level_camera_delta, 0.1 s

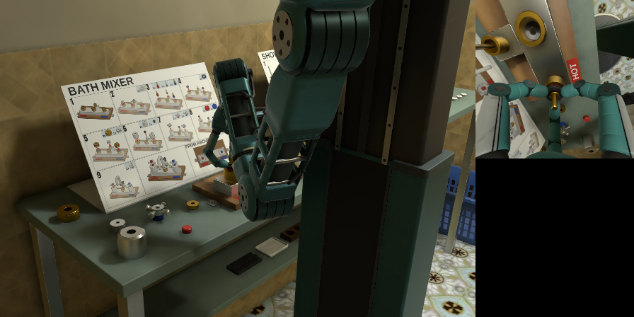R -9 447 1041, 0 100 0, -5 0 -100, 24, tips 0 -21 136, 17 10 136, -17 10 136. Base. Camera 526, 0 38 92, 100 -1 0

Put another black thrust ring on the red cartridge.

R498497499500500500505t500497501i503501500m497502500 B500500500
